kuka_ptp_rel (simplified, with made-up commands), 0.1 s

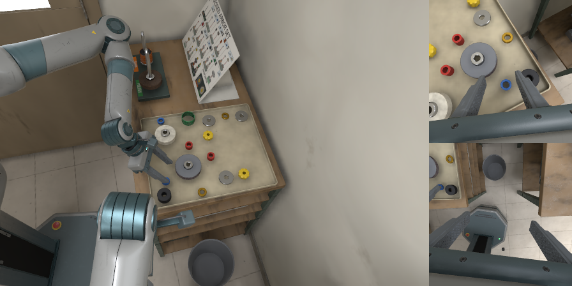R joints 99 34 -79 116 -77 100 -95, 507 -126 342, 0 0 -100, 0 -100 0, 128. L joints 73 49 -102 135 35 -77 85, 527 192 85, 49 -8 -87, -17 -98 -1, 63. Torso joints 777. Base. Camera 589 -253 1020, 11 51 -85, 99 -7 8

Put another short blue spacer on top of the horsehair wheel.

L: PTP_REL {A1 0.06, A2 -0.11, A3 -0.09, A4 0.01, A5 0.00, A6 -0.05, A7 0.12}
